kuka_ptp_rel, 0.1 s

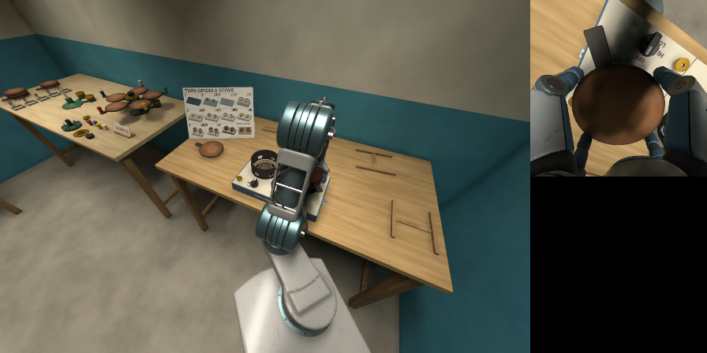R joints -7 50 12 108 -1 61 -73, 486 -221 136, 0 1 -100, 86 50 0, 145, tips 0 -82 158, 82 0 158, 0 82 159, -82 0 159. Torso joints 597. Base. Head -19 48. Camera 15 137 717, 63 -22 -74, -32 -95 0

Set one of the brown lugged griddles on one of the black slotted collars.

PTP_REL {A1 0.38, A2 0.07, A3 -1.33, A4 -0.70, A5 0.40, A6 1.99, A7 0.20}
GRIP(160.4)
SET_thumb({thumb_x 0.0, thumb_y -7.3, thumb_z 1.0})
SET_index({index_x 7.2, index_y 0.0, index_z -0.1})
SET_middle({middle_x 0.0, middle_y 8.1, middle_z -0.1})
SET_ring({ring_x -8.2, ring_y 0.0, ring_z -0.1})
